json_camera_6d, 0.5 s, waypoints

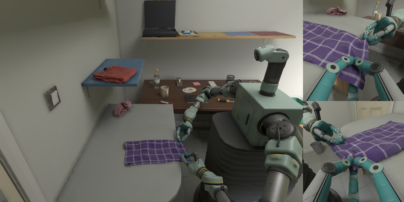R 188 249 1104, -39 63 -67, -66 32 68, 1, tips 0 -8 148, 8 5 149, -7 5 149. L 188 314 992, -38 -23 89, 68 -73 10, 0, tips 0 6 148, 6 -2 149, -9 -6 149. Base. Camera 1543, -2 -88 -48
{"right": {"position": [0.188, 0.249, 1.104], "rotation": [-0.640, -0.709, -0.297, -0.665, 0.317, 0.676], "gripper": 0.001, "thumb": [0.000, -0.008, 0.148], "index": [0.008, 0.005, 0.149], "middle": [-0.007, 0.005, 0.149]}, "left": {"position": [0.188, 0.314, 0.992], "rotation": [-0.625, -0.648, -0.436, 0.681, -0.726, 0.102], "gripper": 0.000, "thumb": [0.000, 0.006, 0.148], "index": [0.006, -0.002, 0.149], "middle": [-0.009, -0.006, 0.149]}, "base": [0.000, 0.000, 0.000]}

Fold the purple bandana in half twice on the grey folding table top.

{"right": {"position": [0.192, 0.241, 1.089], "rotation": [-0.824, -0.563, -0.070, -0.415, 0.514, 0.750], "gripper": 0.039, "thumb": [0.000, 0.019, 0.129], "index": [-0.027, -0.016, 0.118], "middle": [0.028, -0.016, 0.118]}, "left": {"position": [0.184, 0.309, 0.978], "rotation": [-0.828, -0.388, -0.405, 0.444, -0.895, -0.049], "gripper": 0.041, "thumb": [0.000, -0.021, 0.129], "index": [-0.029, 0.017, 0.118], "middle": [0.027, 0.016, 0.118]}, "base": [0.001, 0.000, 0.000]}
